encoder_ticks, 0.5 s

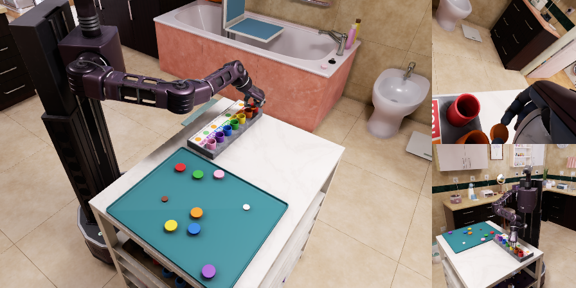R joints 84 9 -89 69 -126 66 -121, 627 54 81, -1 0 -100, 99 15 -1, 10, tips 14 20 91, 15 49 92, 5 37 57, -8 35 50, -18 34 46. Torso joints 616. Base. Camera 559 -996 823, -6 74 -67, 100 9 1
3003,2155,1030,2836,612,2797,669,10,14,20,91,15,49,92,5,37,57,-8,35,50,-18,34,46,616,0,0,2048

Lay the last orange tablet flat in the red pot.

2983,2055,1021,2711,613,2739,618,0,14,23,90,16,46,90,5,37,57,-8,35,50,-18,34,46,616,0,0,2048
